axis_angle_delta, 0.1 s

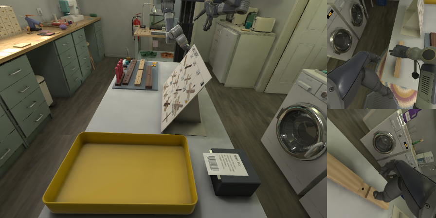R 632 -42 870, 34 0 -94, 2 100 1, 53, tips 15 13 124, 24 81 125, 6 81 125, -10 40 66, -22 39 60. L 467 18 1111, -5 -51 -86, -78 -52 35, 96, tips 15 12 123, 21 -106 124, 4 -106 125, -13 -107 122, -28 -104 102. Base. Camera 1756 -301 1276, -81 7 -58, 3 100 6

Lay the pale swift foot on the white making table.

right position: 0.4 -2.3 0.0; rotation: 0.34 0.88 0.33 0.1; gripper: 5.3; thumb: 0.0 0.0 0.0; index: 0.0 -0.1 0.0; middle: 0.0 -0.1 0.0; ring: 0.0 0.0 0.0; little: 0.0 0.0 -0.1
left position: 0.0 0.0 0.0; rotation: 0.96 0.26 0.07 0.1
